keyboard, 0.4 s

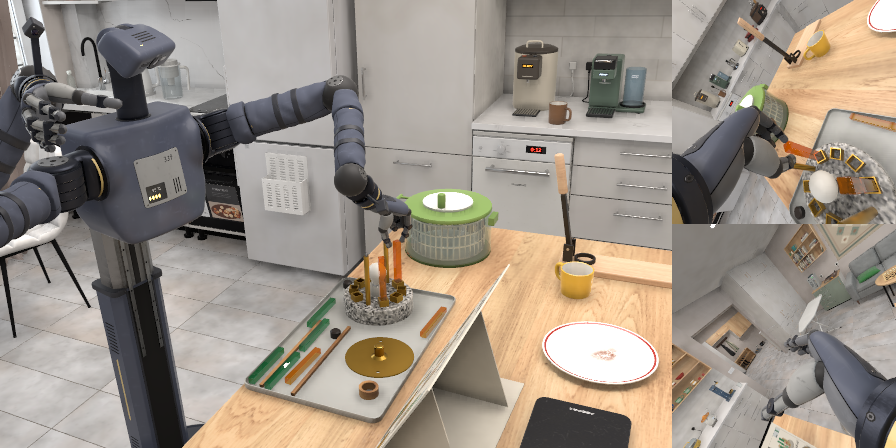R -368 219 959, 92 13 -37, -37 -5 -93, 96, tips 15 -12 123, 21 106 124, 4 106 125, -13 107 122, -28 104 102. L 103 696 1492, 1 98 17, -88 9 -46, 10, tips 15 -29 125, 15 -65 125, 6 -43 72, -10 -40 64, -21 -38 58. Camera 866, -2 40 92, 100 6 0

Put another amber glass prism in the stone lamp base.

L> d38 r17 s45 i3 e14 j2 middle 0 0 1 ring 0 0 1 little -1 0 1
